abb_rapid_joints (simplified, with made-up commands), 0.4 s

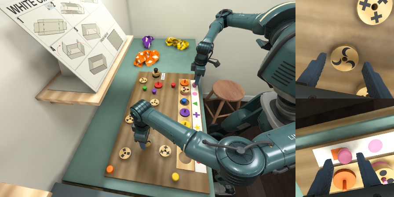R joints 69 62 -89 129 -110 81 -112, 335 -224 69, 2 1 -100, 0 100 1, 41. L joints 78 27 -90 62 -97 79 -148, 580 192 57, 1 0 -100, 8 100 0, 63. Torso joints 427. Base. Camera 482 496 658, 15 -67 -73, -99 -16 -6
T_ROB_R: MoveAbsJ [68.9,62.1,-89.3,128.6,-109.8,81.3,-112.2], v10, fine, tool0;
T_ROB_R: g_MoveTo 41.0;
T_ROB_L: MoveAbsJ [77.5,26.7,-90.1,62.3,-97.4,79.5,-148.2], v10, fine, tool0;
T_ROB_L: g_MoveTo 63.2;
Set_torso [427.4];
Set_base [0.0,0.0,0.0];

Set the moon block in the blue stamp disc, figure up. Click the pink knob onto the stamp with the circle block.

T_ROB_R: MoveAbsJ [65.8,60.8,-91.1,126.2,-113.7,78.5,-112.2], v80, fine, tool0;
T_ROB_L: MoveAbsJ [75.7,25.8,-90.6,60.5,-98.1,77.4,-148.9], v60, fine, tool0;
Set_base [-0.2,0.0,0.0];
